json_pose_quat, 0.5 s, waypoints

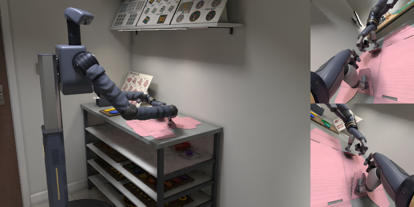R 631 -72 893, 23 44 -87, 41 76 50, 31, tips 16 15 107, 16 78 108, 6 44 74, -10 40 66, -22 39 59. L 634 30 893, 21 -45 -87, -37 78 -50, 31, tips 15 -15 107, 16 -79 108, 6 -44 74, -10 -40 66, -21 -39 60. Base. Camera -214 -1735 1457, 40 89 -23, 91 -41 0
{"right": {"position": [0.631, -0.072, 0.893], "rotation": [0.060, 0.236, 0.937, 0.250], "gripper": 0.031, "thumb": [0.016, 0.015, 0.107], "index": [0.016, 0.078, 0.108], "middle": [0.006, 0.044, 0.074], "ring": [-0.010, 0.040, 0.066], "little": [-0.022, 0.039, 0.059]}, "left": {"position": [0.634, 0.030, 0.893], "rotation": [0.057, -0.209, 0.943, -0.253], "gripper": 0.031, "thumb": [0.015, -0.015, 0.107], "index": [0.016, -0.079, 0.108], "middle": [0.006, -0.044, 0.074], "ring": [-0.010, -0.040, 0.066], "little": [-0.021, -0.039, 0.060]}, "base": [0.000, 0.000, 0.000]}

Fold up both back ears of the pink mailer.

{"right": {"position": [0.633, -0.064, 0.861], "rotation": [0.057, 0.249, 0.943, 0.215], "gripper": 0.030, "thumb": [0.016, 0.016, 0.107], "middle": [0.006, 0.044, 0.075], "ring": [-0.010, 0.040, 0.067]}, "left": {"position": [0.635, 0.022, 0.861], "rotation": [0.050, -0.224, 0.949, -0.218], "gripper": 0.032, "little": [-0.021, -0.039, 0.059]}, "base": [0.001, 0.000, 0.000]}
